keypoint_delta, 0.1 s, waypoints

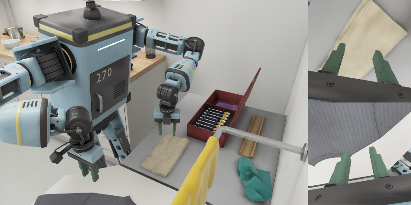R -220 577 534, 0 100 0, -86 0 52, 34. L 44 668 865, 0 100 1, 100 0 -10, 51. Base. Camera 750, -1 50 86, 100 2 0

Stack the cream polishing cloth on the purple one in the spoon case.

R500500500500499500500499500 L493498482501500510500500491 B500500500
